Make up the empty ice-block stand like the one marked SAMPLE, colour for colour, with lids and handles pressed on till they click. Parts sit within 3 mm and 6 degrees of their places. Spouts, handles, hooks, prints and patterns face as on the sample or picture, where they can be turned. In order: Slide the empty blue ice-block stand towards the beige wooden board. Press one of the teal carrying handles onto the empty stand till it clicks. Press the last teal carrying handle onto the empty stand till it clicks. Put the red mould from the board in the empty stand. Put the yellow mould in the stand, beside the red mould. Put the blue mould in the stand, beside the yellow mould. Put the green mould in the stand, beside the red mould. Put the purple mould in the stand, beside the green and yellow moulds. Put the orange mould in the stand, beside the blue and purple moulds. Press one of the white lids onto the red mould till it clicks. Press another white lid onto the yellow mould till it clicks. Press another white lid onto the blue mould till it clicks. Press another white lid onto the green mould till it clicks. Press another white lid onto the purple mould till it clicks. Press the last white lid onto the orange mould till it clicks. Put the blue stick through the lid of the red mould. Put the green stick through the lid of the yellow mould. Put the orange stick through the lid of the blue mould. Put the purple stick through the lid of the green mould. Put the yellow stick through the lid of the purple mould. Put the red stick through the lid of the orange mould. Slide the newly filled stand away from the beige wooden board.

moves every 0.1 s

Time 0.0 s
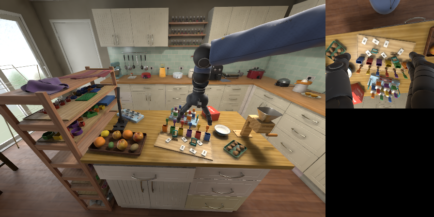C530 R543594380499600500403499522152t500408677i515590678m485590678e624479311 E513530

R499499499
B502503502
B507512507
B513525513
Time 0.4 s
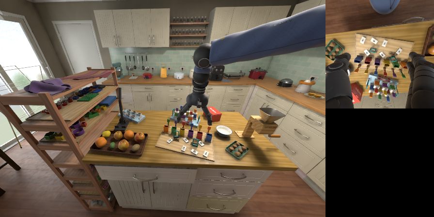C530 R542594381499600501403499522152t500408677i515590678m485590678e623479311 E513530

B519536519
B524545524
B527552527
B529555529
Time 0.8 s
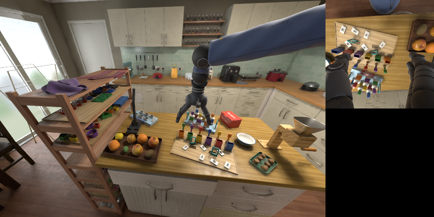C530 R542595381499600500403499522152t500408677i515590678m485590678e626479308 E513530

B529555529
B527552528
B524546525
B520536520
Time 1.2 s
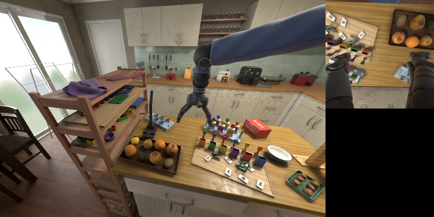C530 R543594380500600500403500522152t500408677i515590678m485590678e627479307 E513530

B514525514
B507513507
R501498497
hold
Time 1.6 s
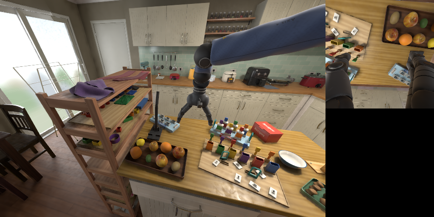C530 R543594379500600500403499522152t500408677i515590678m485590678e625479310 E513530

hold
hold
hold
hold
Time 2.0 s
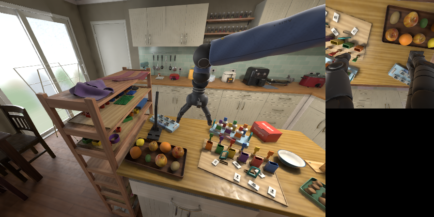C530 R543594380499600500403499522152t500408677i515590678m485590678e623479311 E513530

hold
hold
E496500
E477500
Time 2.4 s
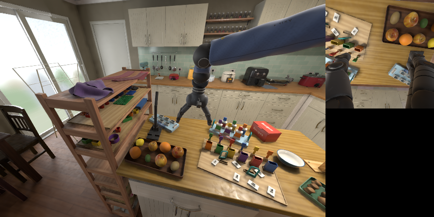C530 R542594381499600500402499521152t500408677i515590678m485590678e623479312 E512530

E451500
E432500
R498499499 E433500
E454500
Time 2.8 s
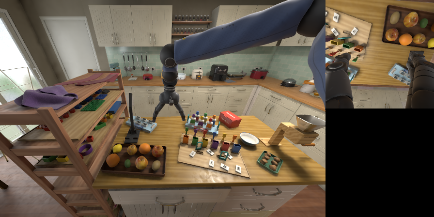C530 R502594386499600500400499496152t500408677i515590678m485590678e598479340 E498530

hold
hold
hold
hold
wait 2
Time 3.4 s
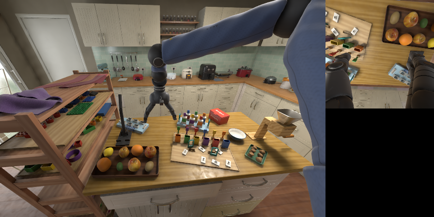C530 R493594386499600500400499491152t500408677i515590678m485590678e591479345 E495530

R496500503500499500500t500505500i500495500m500495500
R491501508500497500500t500510500i500492500m500492500
R484503517500494500500t500508503i500494502m500494502
R478505525500491500500t500501499i500499499m500499499
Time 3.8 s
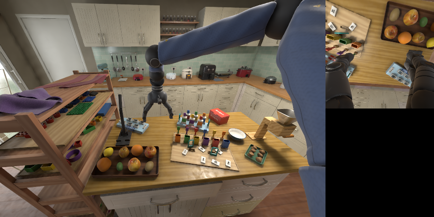C530 R489595392499600500401499485145t500416678i515584679m485584679e587480347 E495530

R471509534500486500500t500501499i500497499m500497499e461506514
R466512540501481500500i500498499m500498499e453507514
R464515542502477500500t500503499i500497499m500497499e449510514
R464518541501475500500t500507502i500494502m500494502e448514514
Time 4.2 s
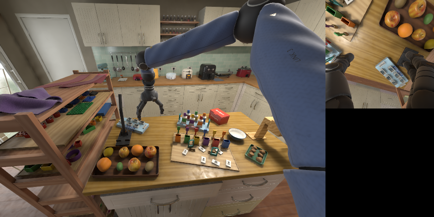C530 R475601409500600499410499457140t500418677i515580678m485580678e568482353 E495530

R466521541501474500500t500519504i500485503m500485503e447516514
R466525541502473500500t500502501i500497501m500497501e447520513
R468531538502473501500t500507501i500494501m500494501e449524512
R470536534502473501500t500490497i500508498m500508498e456534515
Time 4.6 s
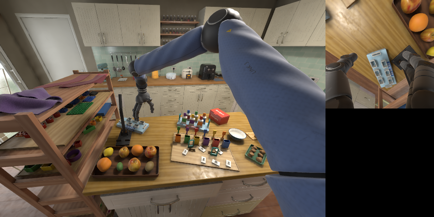C530 R461613426500600499433499426123t500427679i515572680m485573680e546490357 E495530

R475541529502475501500e465542518
R480546523502479500500e473547519
R487544514502484500500e484544517
R492538507501488501500
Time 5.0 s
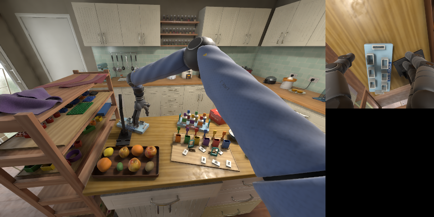C530 R454632435500600499457499410137t500420677i515579678m485579678e534507364 E495530

R498526502501492501500
R499516499501496500500
R499506498
hold
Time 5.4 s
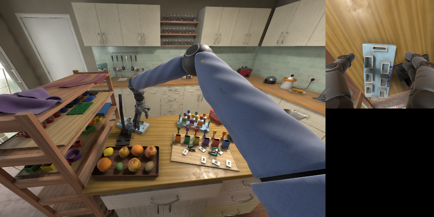C530 R454638435500600500462500408137t500420677i515579678m485579678e533512366 E495530

hold
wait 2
R498498498
hold
hold
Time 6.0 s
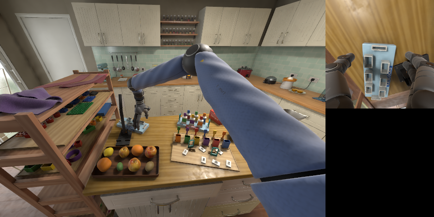C530 R453638435499600500462500408137t500420677i515579678m485579678e533512366 E495530

hold
R498505500t500504500i500499500m500499500e496515505
R498513502500499499500t500511501i500494501m500494501e495524507
R498521501t500504500i500499500m500499500e494528508
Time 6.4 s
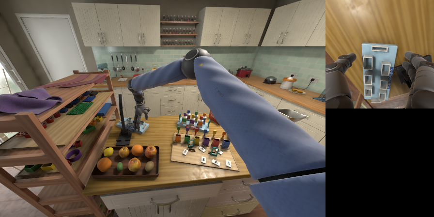C530 R453642436500600500463500407128t500426677i515576679m485576679e533516367 E495530

R498522500t500509501i500494501m500494501e495523506
R499521498t500496499i500500499m500500499e495517504
R500516498t500502501i500496500m500496500
R499511498t500494499i500502499m500502499
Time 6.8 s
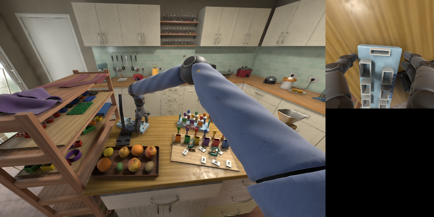C530 R453651436500600500463500407125t500426677i515574679m485574679e532522369 E495530

R499506499
hold
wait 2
Rt500507500i500495500m500495500
hold
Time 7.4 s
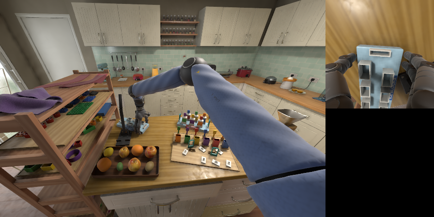C530 R453652436500600500463500407126t500426676i515574678m485574678e532524369 E495530

Ri500495500m500495500
Ri500495500m500495500
Ri500495500m500495500
Rt500501500i500495500m500495500
Ri500499500m500495500
Rt500502501i500497501m500497501
Rt500509502i500493501m500493501
Rt500516502i500487501m500489501
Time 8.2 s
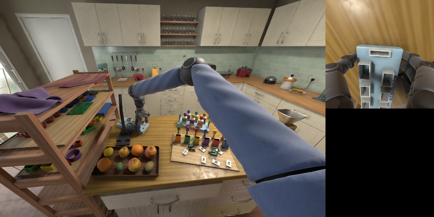C530 R453652436500600500463500407114t500430677i515567678m485567678e532524369 E495530

Rt500517501i500487501m500487501
Rt500517500i500486500m500486500
Ri500485500m500485500
hold
Rm500486501
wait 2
R501499499
R503499498
R505499498
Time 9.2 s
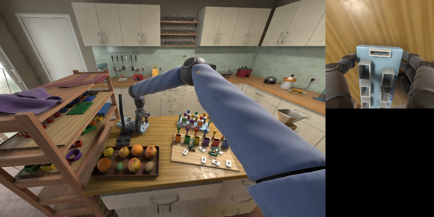C530 R454652436500600500463500407113t500431677i515566678m485566678e533523369 E495530

R506499498
R505499498
hold
hold
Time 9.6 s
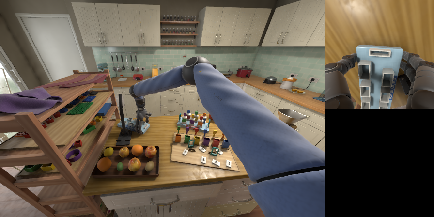C530 R455652436500600500463500407113t500431677i515566678m485566678e534523369 E495530

hold
hold
R503499499
R507499498
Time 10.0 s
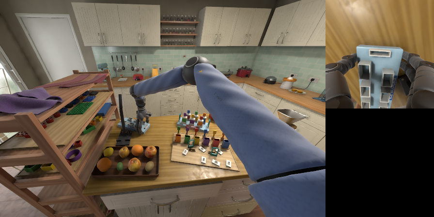C530 R456652436500600500463500407113t500431677i515566678m485566678e535523370 E495530

R515499497
R522499496
R529499495
R532499495
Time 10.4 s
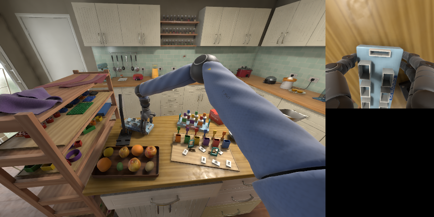C530 R466652434500600500463500407113t500431677i515566678m485566678e543521370 E495530

R533499494
R533499494
R532499494
R532499495e531508502
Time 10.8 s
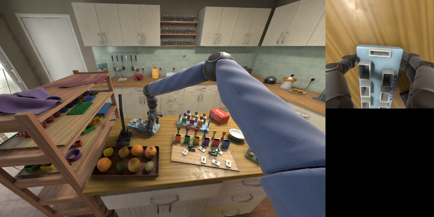C530 R480652433500600501463500407113t500431677i515566678m485566678e557519370 E495530

R532499495e532511502
R533499495e530504499
R533499494
R532499494
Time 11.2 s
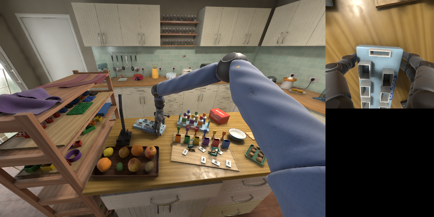C530 R493652431500600500463500407113t500431677i515566678m485566678e571520369 E495530

R528499495
R524499496
R517499497
R511499497
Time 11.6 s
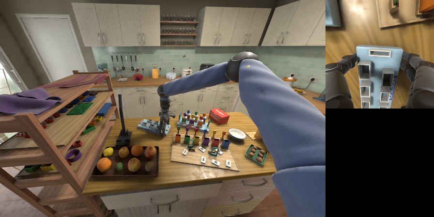C530 R502652430500600500463500407113t500431677i515566678m485566678e580519368 E495530

R505499498
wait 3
R499499499t500509501i500493501m500493501
Rt500499500i500500501m500500501
Rt500498500i500502500m500501500
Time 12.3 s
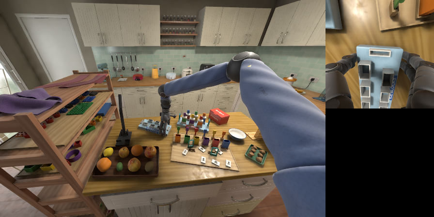C530 R503652430500600500463500407115t500430677i515567678m485567678e581519368 E495530

Rt500497500i500502500m500502500
Rt500497500i500503500m500503500
Rt500493500i500508500m500508500
Rt500495500i500507500
hold
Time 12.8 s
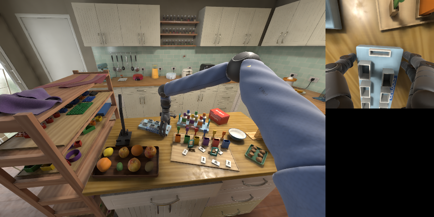C530 R503652430500600500463500407128t500423677i515574678m485574678e581519368 E495530

hold
hold
R499498499
R499496499
R499490499
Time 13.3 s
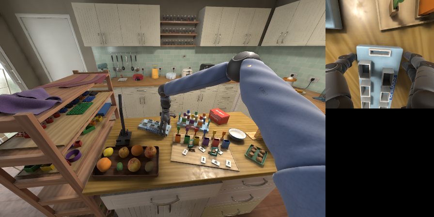C530 R503651430500600500463500407130t500422676i515575678m485575678e581519367 E495530

R500482499
R500475499e498487496
R499470499
R498474499
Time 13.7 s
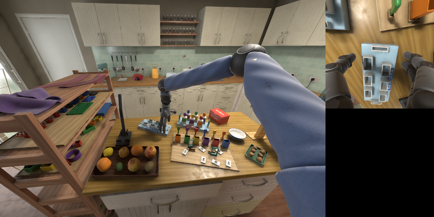C530 R503641430500600500463500407130t500422676i515575678m485575678e582513365 E495530

R499487499499500500500
hold
hold
hold
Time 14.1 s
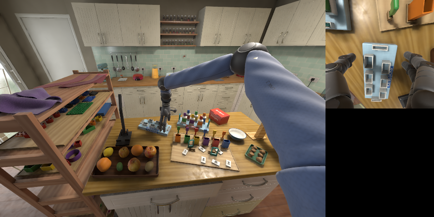C530 R504640430500600499463499407130t500422676i515575678m485575678e582511365 E495530

R499495498t500510500i500492500m500492500
R499492498t500513500i500489500m500489500
R499491498t500512500i500489500m500489500
R499491498t500507500i500489500m500489500
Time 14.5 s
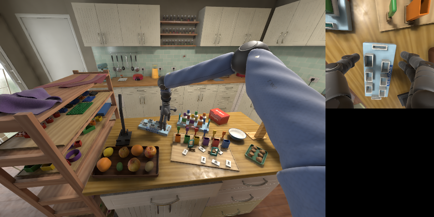C530 R504637430500600500463500407108t500435677i515565678m485565678e582510364 E495530

R501488497t500504500i500488500m500489500
R503485495t500504500i500488500m500489500
R504483494500499500500t500506500i500488500m500488500
R505483492500498500500t500508500i500488500m500488500
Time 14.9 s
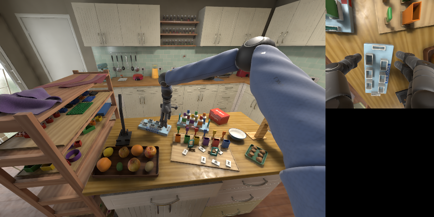C530 R505631428500600500464500407089t500440677i515551678m485552678e584507363 E495530

R510485487500497500500t500509500i500488500m500488500
R515488482500495500500t500509500i500488500m500488500e517489491
R518489479500494500500t500509500i500488500m500488500
R518490478500494500500t500512500i500488500m500488500
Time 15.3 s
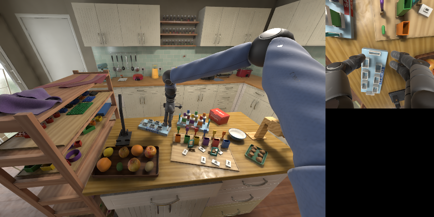C530 R512627421500600500470500404064t500451677i515537678m485538678e592502358 E495530

R519492478500493500500t500512500i500488500m500488500
R519495478499492499500t500512500i500495500m500494500
R519496477499491499500t500512500i500495500m500494500
R520496477500491500500t500512500i500497500
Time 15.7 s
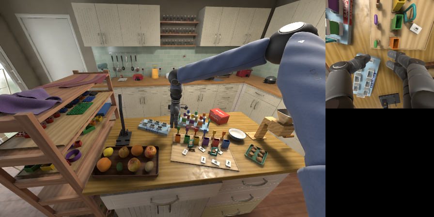C530 R520625412500600500482500402041t500465677i515529678m485529678e602499353 E495530

R520497476500491500500t500506498i500493498m500493498
R521499476499491500500t500502500i500498500m500498500
R520499477499491500500t500506499i500495499m500495499e527508491
R519499477500491500500t500514496i500491497m500491497e530513491
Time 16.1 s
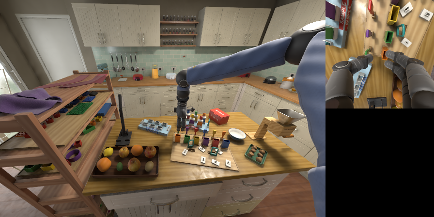C530 R529625403500600501495501400029t500472676i515524678m485524678e614499348 E495530

R520500477500491500500t500501500i500499500m500499500
R519499477500492500500t500497501i500504501m500504501
R519499477499492499500
R518501477499492499500
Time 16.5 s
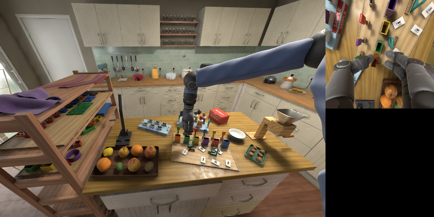C530 R538625393500600501508501400030t500473676i515525678m485525678e625500343 E495530

R516502480499494500500
R515502483500496500500
R513503485500496500500
R512504485500496500500e512504492
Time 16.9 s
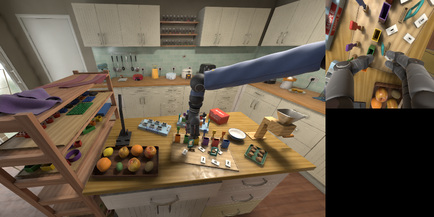C530 R544627386499600501515501401031t500472676i515526678m485526678e633502338 E495530

R508504489
R504503493
R502503496
R502503497500499499500
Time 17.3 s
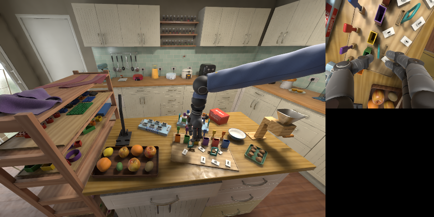C530 R547629384499600501516501401031t500472676i515526678m485526678e635503336 E495530

R501502497
hold
hold
hold
R497504501500501500500t500504500i500496500m500495500
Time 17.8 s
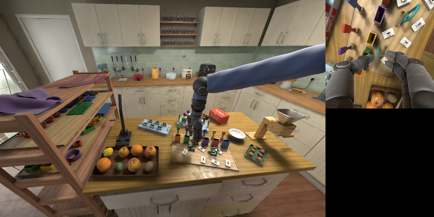C530 R547630384500600501517501401031t500472676i515526678m485526678e635503336 E495530

R496509503
R497513503i500495500
R499512501t500504500i500495500m500495500
R499510499i500495500m500495500
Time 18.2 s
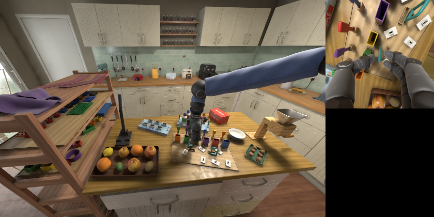C530 R546636385500600500516500401020t500477676i515520678m485520678e634506339 E495530

R499507498t500504500i500495500e502512504
Rt500504500i500495500m500495500e504510502
Ri500495500m500495500
Rt500504500i500495500m500495500
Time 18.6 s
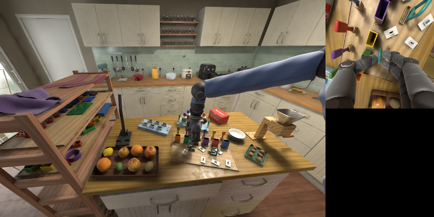C530 R546637385500600501516501401010t500482676i515514678m485514678e635509340 E495530

Rt500504501i500495500m500495500
Ri500495500m500495500
Rt500504500i500495500m500495500
Rt500501499i500499499m500499499
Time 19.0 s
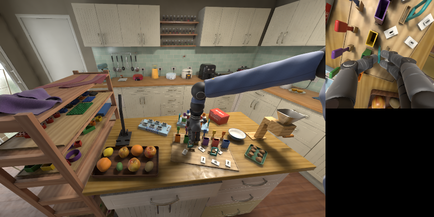C530 R546637385500600501516501401004t500484677i515511679m485510679e635509340 E495530

Rt500505498i500498499m500498499
R499498499t500508497i500496498m500496498
R499492499t500508497i500494498m500494498
R499484499t500508497i500493497m500493497
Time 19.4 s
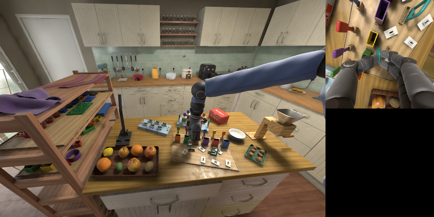C530 R546635385500600501516501401003t500486676i515511678m485511678e635508339 E495530

R499471499
R498460499
R494460502499502499500
R488468507499505499500e488484500
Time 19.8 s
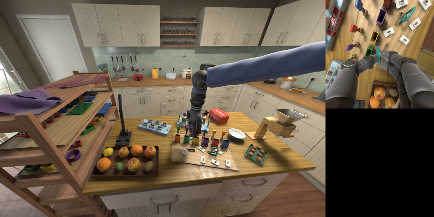C530 R545621386500600500514500401002t500486676i515511678m485511678e635502336 E495530

R474479517499510500500e475488512
R462486525499516500500e464494523
R453492531498523499500e454500531
R450495534497528500500e451505532
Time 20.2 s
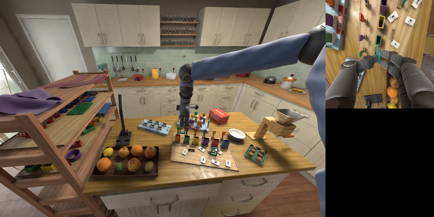C530 R529616397500600497487497401002t500486676i515511678m485511678e620498344 E495530

R450496533498530501500e455509529
R453497531498531501500e459512526
R456498529499532501500e464515523
R457499528499532502500e466517521
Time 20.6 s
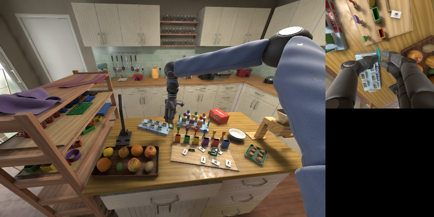C530 R510615410497600494444493417002t500486676i515511678m485511678e602501355 E495530

R458499528499532502500e465510517
R459499527499532502500e464505514
R458499527500532502500e467510514
R459500527500532503500e471518515
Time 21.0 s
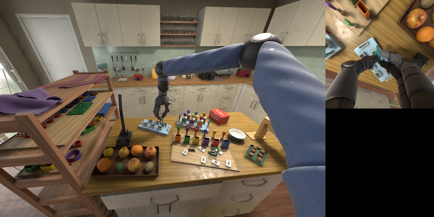C530 R492615422491599494413489452002t500486676i515511678m485511678e586505361 E495530

R459501528500532503500e472523515
R458501528500532503500e470523514
R454503529501532503500e466524514
R452504531502531503500e462524513
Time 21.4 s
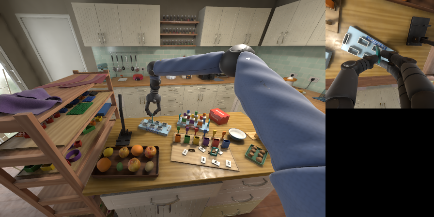C530 R473617435485599498401485497002t500486676i515511678m485511678e572513367 E495530

R450507532502530503500e456525512
R450509532502527503500e452526510
R456513528502521502500e453527508
R465517522502515502500e461525506
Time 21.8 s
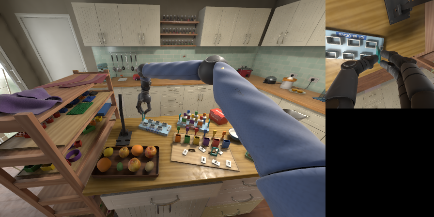C530 R454622448483598504407482532002t500486676i515511678m485511678e552523371 E495530

R479516514502509501500
R491512506502504501500
R497506501
hold
